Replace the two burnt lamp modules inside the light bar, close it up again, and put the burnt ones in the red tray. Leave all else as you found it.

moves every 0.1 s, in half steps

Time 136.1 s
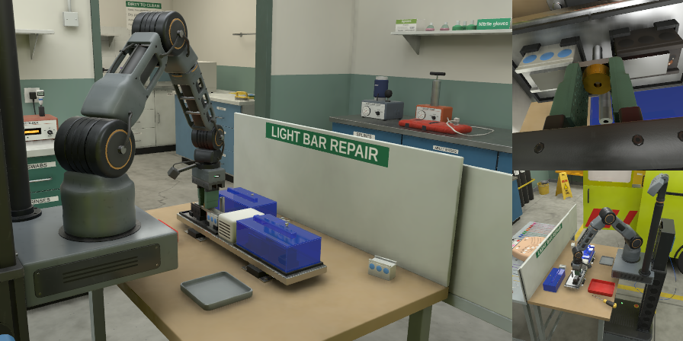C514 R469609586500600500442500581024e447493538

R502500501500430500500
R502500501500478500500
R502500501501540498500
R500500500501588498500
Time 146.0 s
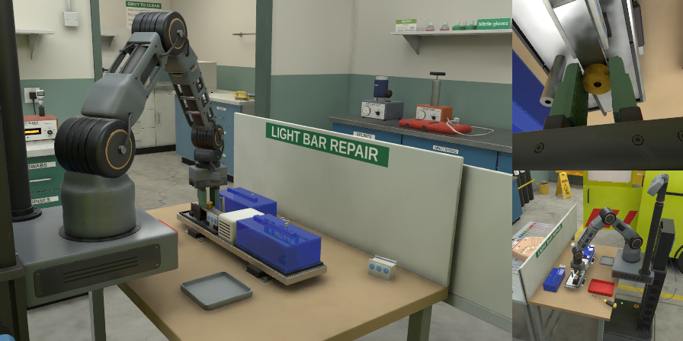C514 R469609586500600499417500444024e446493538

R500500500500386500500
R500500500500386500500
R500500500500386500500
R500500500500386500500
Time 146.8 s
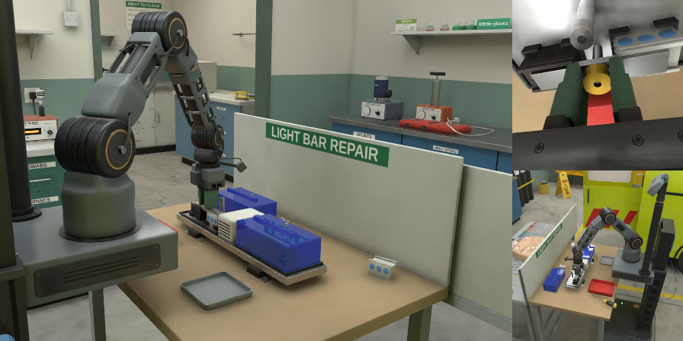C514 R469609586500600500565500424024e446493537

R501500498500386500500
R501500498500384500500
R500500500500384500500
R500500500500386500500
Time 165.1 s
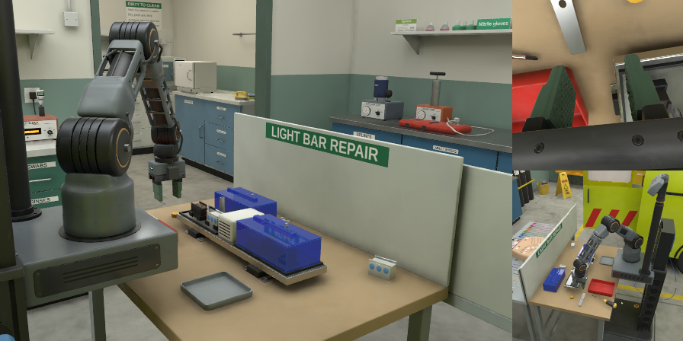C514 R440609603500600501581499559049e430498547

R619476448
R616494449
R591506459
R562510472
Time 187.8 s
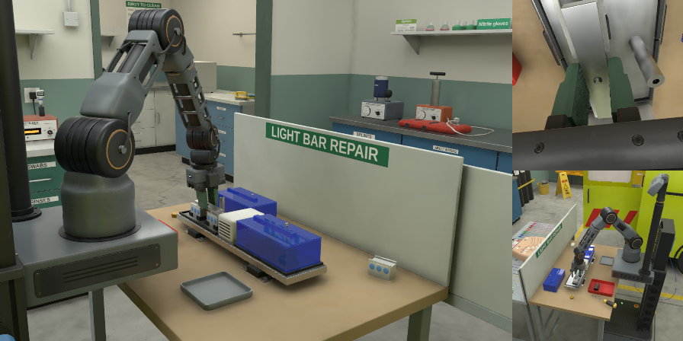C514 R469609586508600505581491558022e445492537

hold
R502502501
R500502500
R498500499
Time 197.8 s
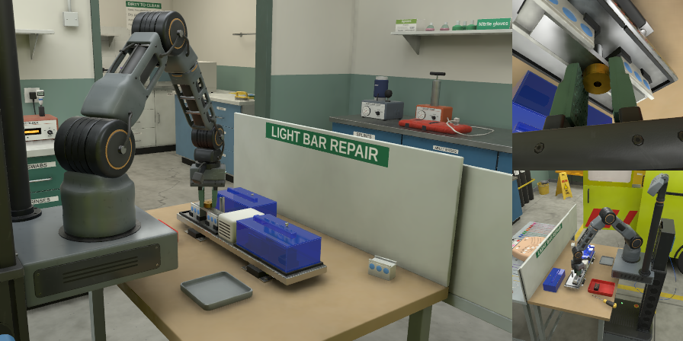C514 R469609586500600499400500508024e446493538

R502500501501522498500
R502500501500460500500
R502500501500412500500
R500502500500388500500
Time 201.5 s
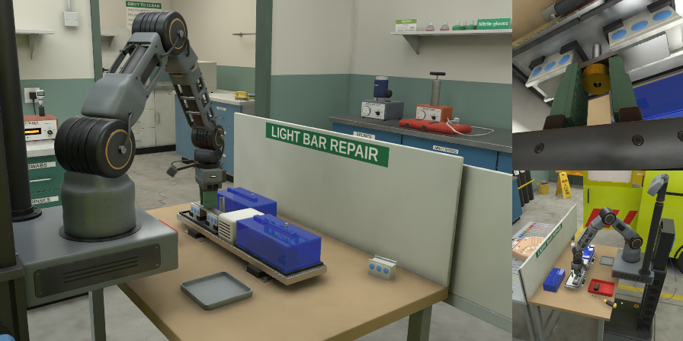C514 R469609586500600500466501594024e446493538

R499498502502614501500
R499498502500614500500
R501498503500614500500
R501498503502614501500
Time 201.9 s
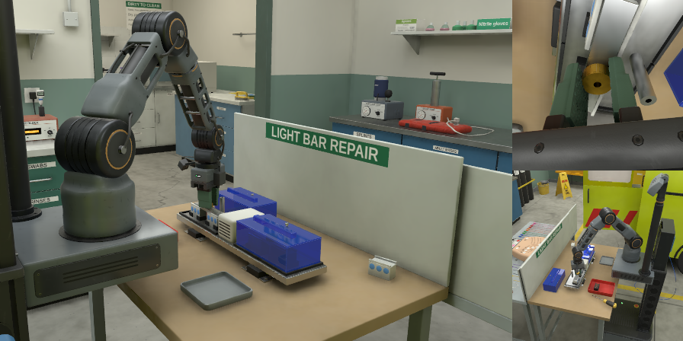C514 R469609586500600499547500588024e447493538

R501498503502616501500
R501498503500616500500
R501498503500614500500
R501498503503614499500
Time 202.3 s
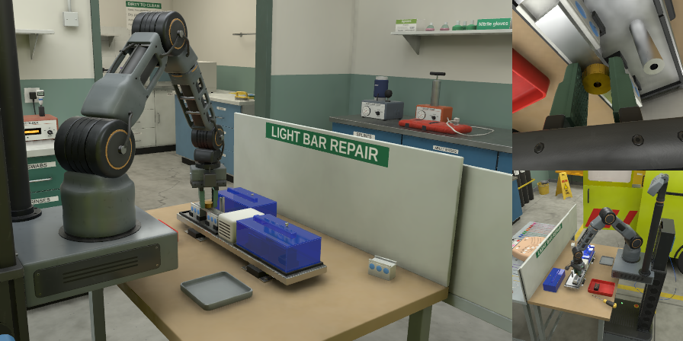C514 R469609585500600499599500513024e446493538

R501498503503614499500
R502498504502614501500
R502498504502614501500
R502498504500616500500
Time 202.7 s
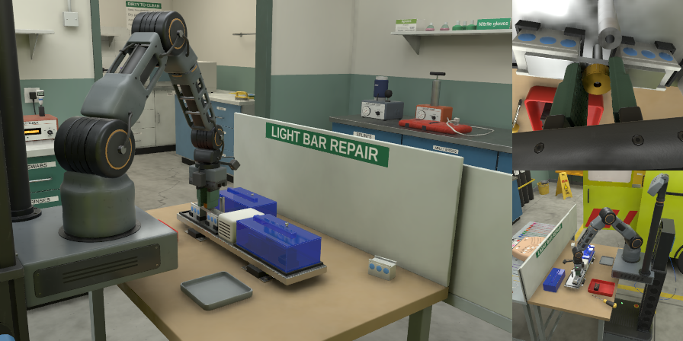C514 R469609586500600500576500435024e446493538

R502498504500616500500
R502498504503614499500
R503498502503614499500
R503498502501614498500
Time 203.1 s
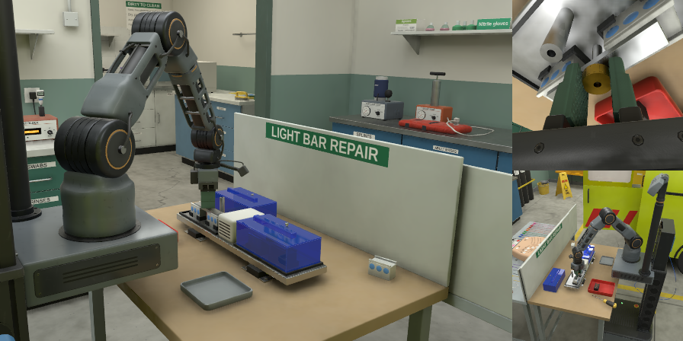C514 R468609586500600499502499400024e446493538

R503498502500614500500
R503498502503616499500
R503498502503616499500
R502498501500614500500
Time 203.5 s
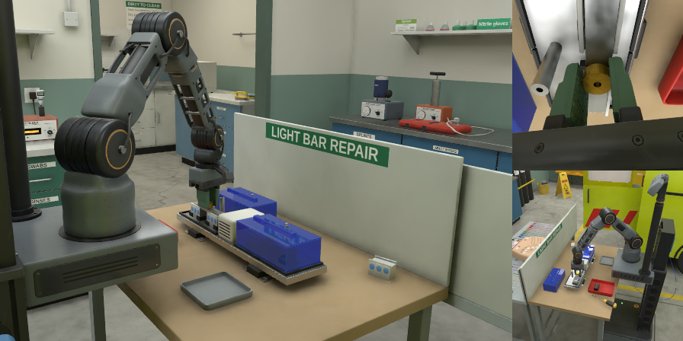C514 R469609586500600500426500432024e446493538

R502498501500614500500
R502498501500614500500
R502498501500608500511
R502496501500570500500
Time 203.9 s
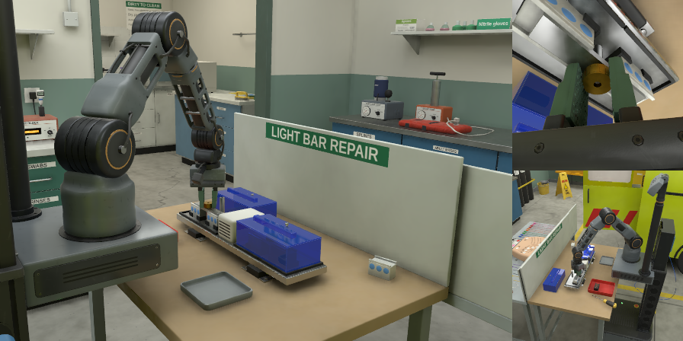C514 R469609586500600499400500508024e446493538

R502496501500522500500
R501500498500460500500
R499502497500412500500
R498500499500390500500
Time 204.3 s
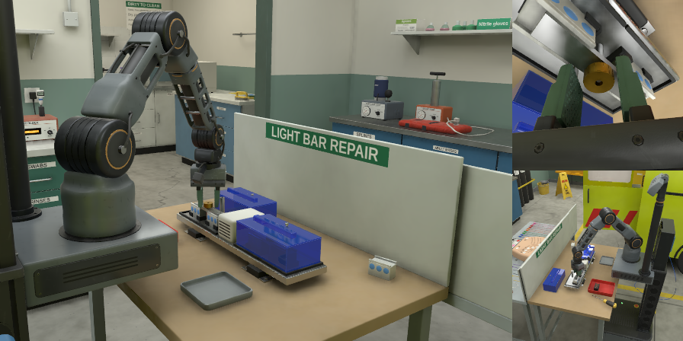C514 R469609586500600500400500498035e447493538

R500500500500386500500
R500500500500384500500
R500500500500384500500
R500500500500384500500
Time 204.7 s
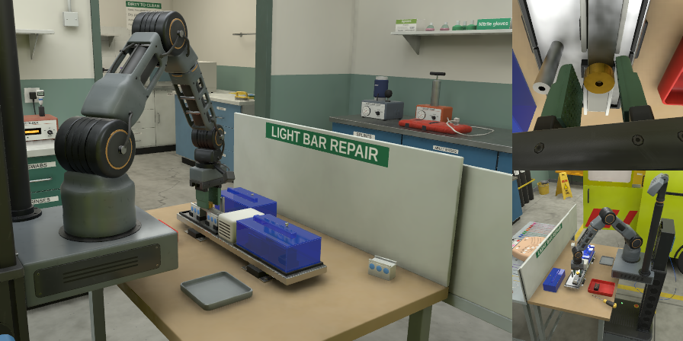C514 R469609586500600500443500418035e446493537

R500500500500386500500
R500500500500386500500
R500500500500384500500
R501500498501384498500
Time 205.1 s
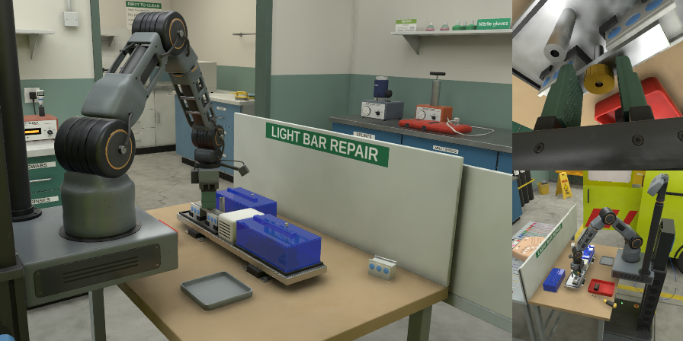C514 R469609586500600500524500403035e447493538

R501500498501386498500
R500500500498386499500
R500500500498386499500
R500500500498386499500
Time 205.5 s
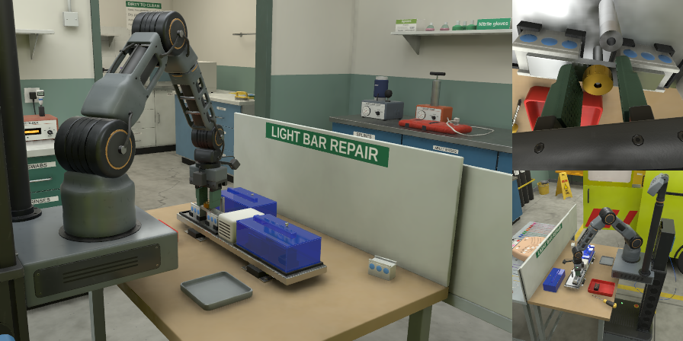C514 R469609586500600500589500454035e446493538

R500498500500386500500
R500500500500384500500
R500500500500384500500
R500500500500386500500
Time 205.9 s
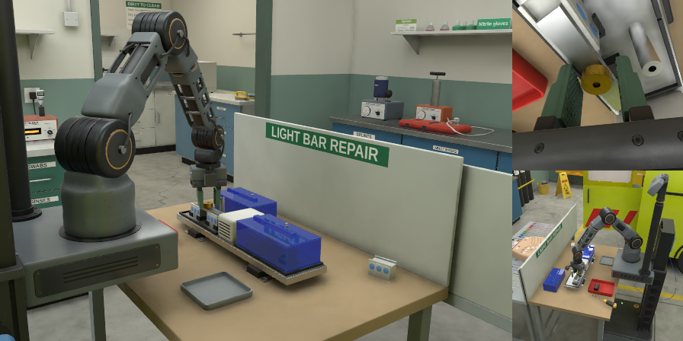C514 R469609586500600500593500536035e446493538

R500500500500386500500
R500500500500386500500
R500500500501384498500
R500500500501384498500
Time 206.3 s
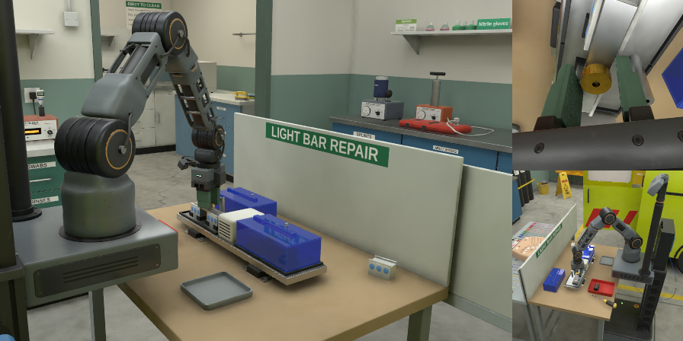C514 R469609586500600500545500589035e447493537

R500500500498386499485
R500500500498386499500
R500500500500392500500
R500498500500432500500
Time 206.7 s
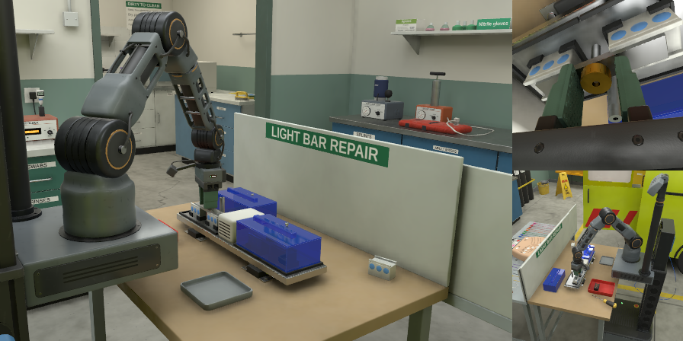C514 R469609586500600500455500589028e446493538

hold
R500498500500496500500
hold
R500498500500500500495
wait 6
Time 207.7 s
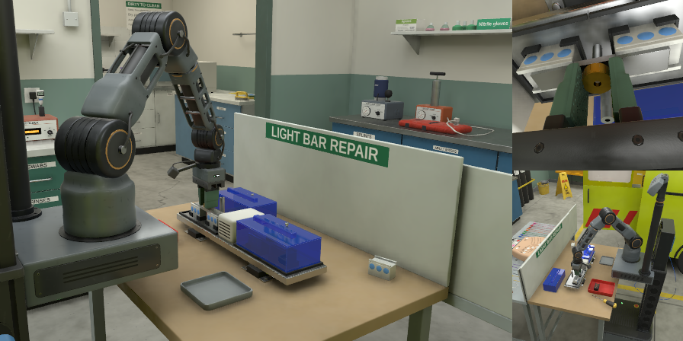C514 R469609586500600499445501584024e446493538

R500498500500548500500
R500498500502594501500
R500498500502614501500
R499498502500614500500
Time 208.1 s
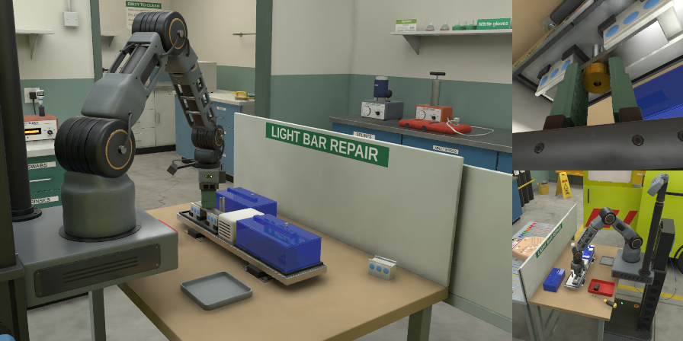C514 R469609586500600500496500600024e447493537

R499498502500614500500
R499498502500614500500
R501498503500614500500
R501498503500614500500
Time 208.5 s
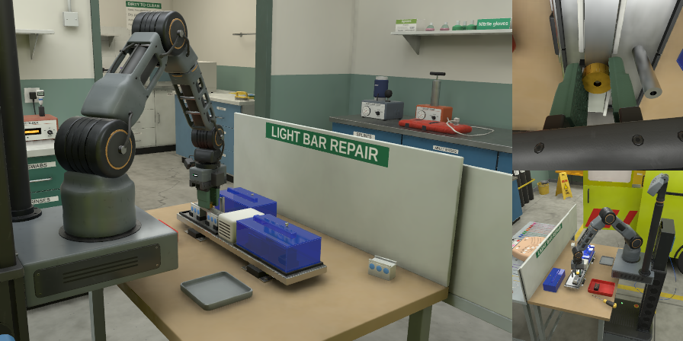C514 R469609586500600500572500569024e446493538

R501498503502614501500
R501498503502616501500
R501498503500616500500
R501498503500614500500
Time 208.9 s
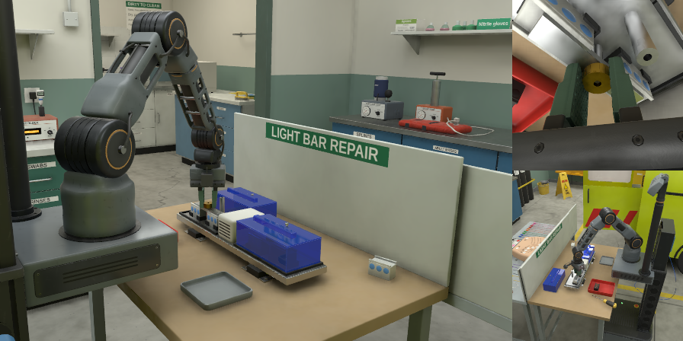C514 R469609586500600499600500492024e446493538

R501498503502614501500
R501498503503614499500
R502498504501614498500
R502498504500616500500
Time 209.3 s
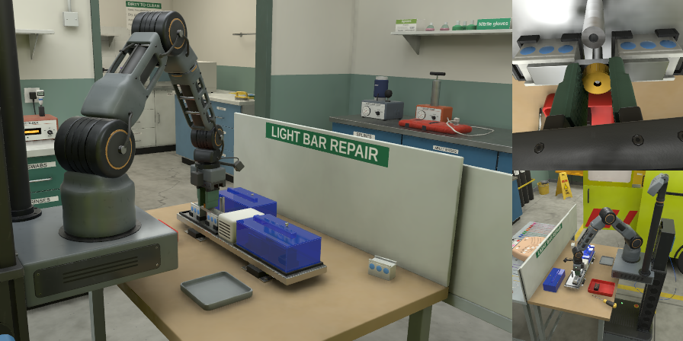C514 R469609586500600500569499427024e446493538

R502498504502616501500
R503498502503614499500
R503498502503614499500
R502498501502614501500
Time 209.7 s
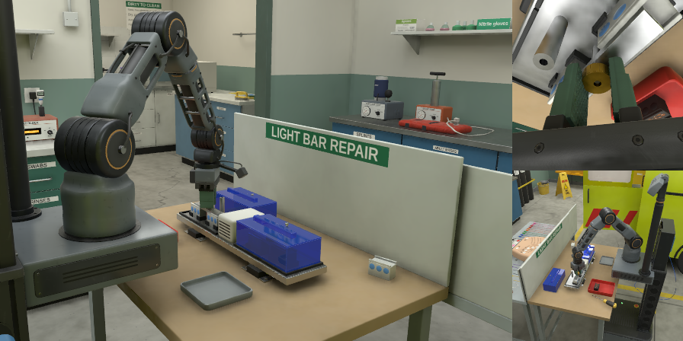C514 R468609586500600500481500402024e446493538

R502498501502614501500
R502498501500614500500
R502498501500616500500
R502498501500616500500
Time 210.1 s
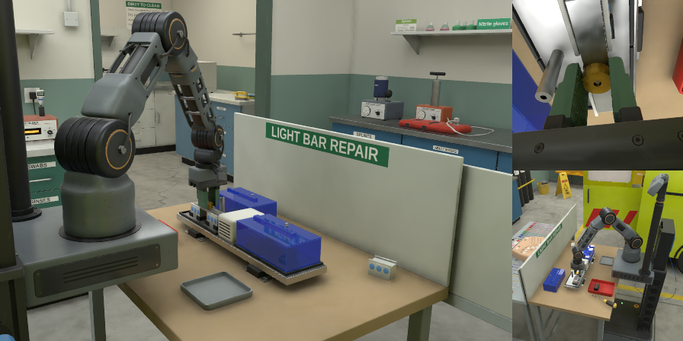C514 R469609586500600500414500449024e446493538

R502498501500614500500
R502498501500606500511
R502498501500570500500
R502498501500522500500
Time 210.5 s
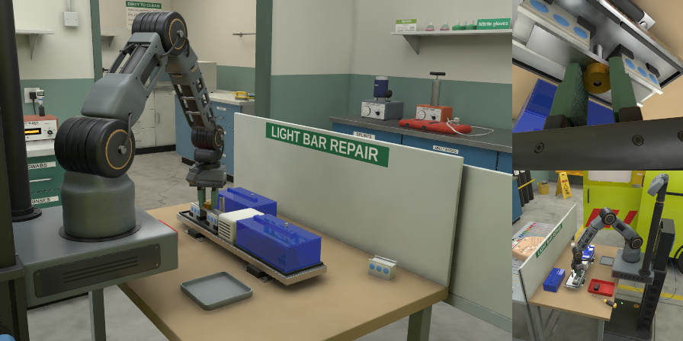C514 R469609586500600500402500518024e447493538

R502498501500460500500
R502498501500412500500
R499498497500390500500
R498500499500384500500
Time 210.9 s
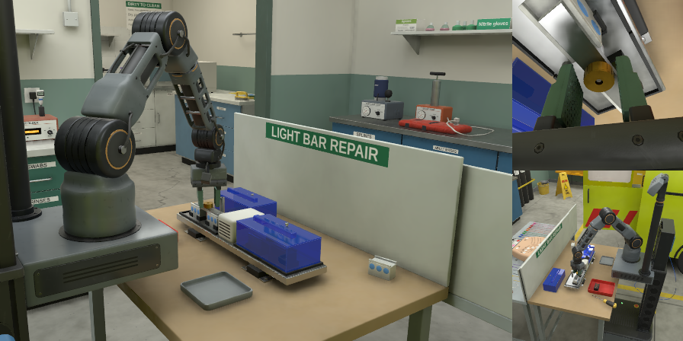C514 R469609586500600500405500468035e447493537

R500500500500384500500
R500500500500384500500
R500500500500386500500
R500500500500386500500
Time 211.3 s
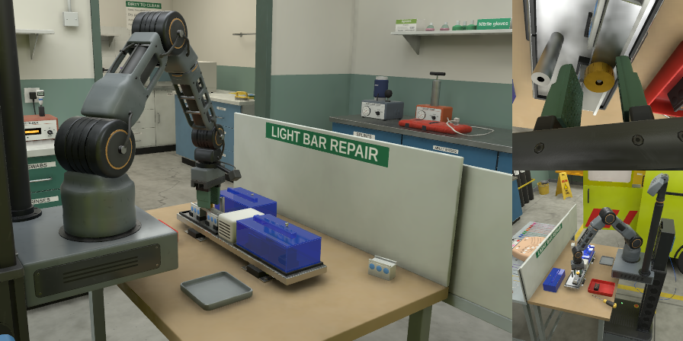C514 R469609586500600500462500408035e447493537

R500500500500386500500
R501500498501386498500
R501500498501384498500
R500500500498384499500
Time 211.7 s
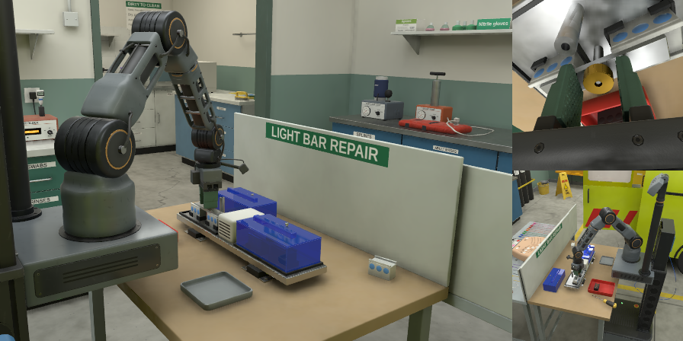C514 R469609586500600501544500410035e446493537

R500500500498386499500
R500500500500386500500
R500500500500386500500
R500500500498386499500
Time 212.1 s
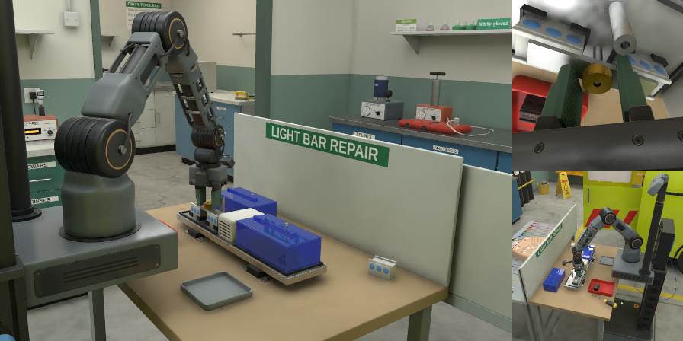C514 R469609586500600500593500463035e447493537

R500500500498384499500
R500500500500384500500
R500500500500386500500
R500500500500386500500
